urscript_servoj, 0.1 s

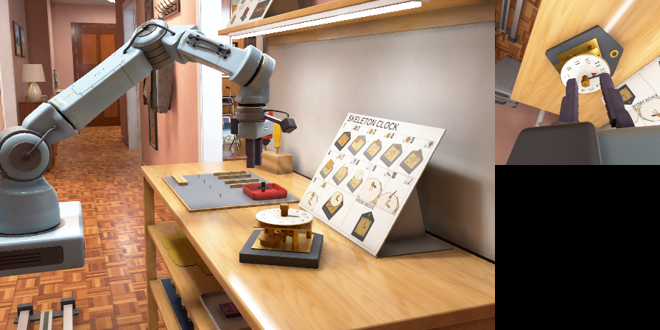R joints -13 51 -72 92 23 89 130, 533 -245 192, 0 0 -100, 68 73 0, 26. Torso joints 505. Base. Camera 180 -1253 387, 32 93 -19, 95 -32 0
servoj([-0.2298, 0.8831, -1.2568, 1.6074, 0.4062, 1.5536, 2.2733])
rq_move(161)
set_torso([0.505])
set_base([0.000, 0.000, 0.0000])

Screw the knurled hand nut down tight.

servoj([-0.0878, 0.8801, -1.0683, 1.4827, 0.3656, 1.4809, 1.9254])
